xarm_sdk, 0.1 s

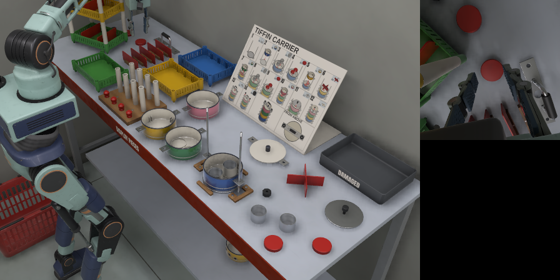R 631 385 68, 2 15 -99, 98 -19 0, 51. Base. Camera -351 -1339 1011, 49 61 -63, 78 -63 0
arm.set_servo_cartesian([631.3, 385.1, 67.6, -179.8, -8.5, 79.3])
arm.set_gripper_position(313)
base.move(0.0, 0.0, 0.0)

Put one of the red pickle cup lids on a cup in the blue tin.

arm.set_servo_cartesian([631.3, 385.0, 57.2, -180.0, -8.6, 79.3])
base.move(-0.1, -0.2, 0.0)
